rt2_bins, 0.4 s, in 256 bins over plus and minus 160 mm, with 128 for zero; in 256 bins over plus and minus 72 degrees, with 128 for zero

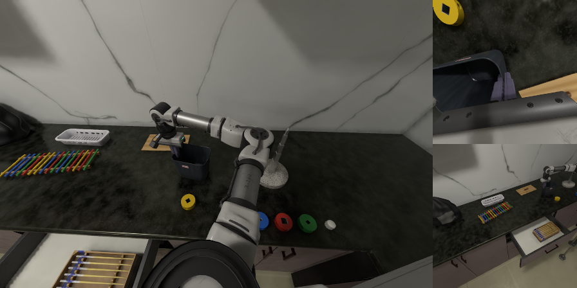R 754 53 973, -3 -6 -100, 46 88 -7, 2. Base. Head -14 43. Camera 250 -20 1479, 71 -17 -68, -24 -97 0

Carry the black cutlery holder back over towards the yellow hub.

0 128 128 128 129 128 128 200 128 128 128 128 128
